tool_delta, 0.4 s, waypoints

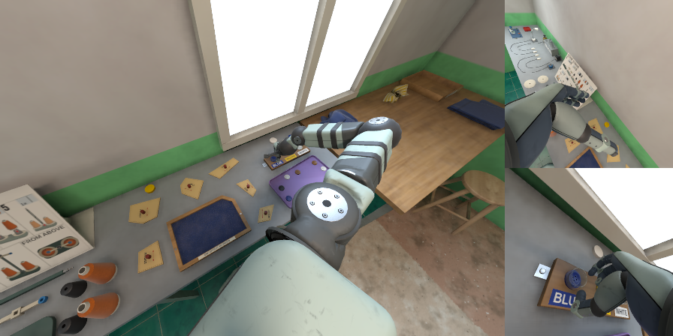R 120 655 545, 0 100 -1, -8 1 100, 20, tips 14 16 91, 14 60 92, 5 37 57, -8 34 51. L -398 81 97, 7 56 82, 89 -40 20, 81, tips 13 10 103, 18 -89 104, 3 -89 105, -11 -90 102. Base. Head -50 54. Camera 706, 0 81 59, 100 0 0

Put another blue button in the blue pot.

R440386505500501556508t500496500i499506500m500500505r500500504 L500500499500500500500 B500500500
